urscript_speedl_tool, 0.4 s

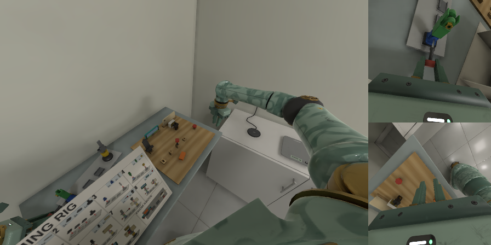R 185 476 529, -1 100 0, 49 1 -87, 20. L -542 621 118, 36 74 56, 93 -26 -26, 23. Base. Camera 1526, 0 67 74, 100 0 0

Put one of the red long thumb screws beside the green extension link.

speedl(in_tool([0.000, 0.000, 0.000, 0.00, 0.00, 0.00]), a=5) # right
rq_move(209) # right
speedl(in_tool([0.019, 0.000, 0.015, 0.00, 0.02, 0.00]), a=5) # left
rq_move(255) # left
set_base([0.000, 0.000, 0.000])
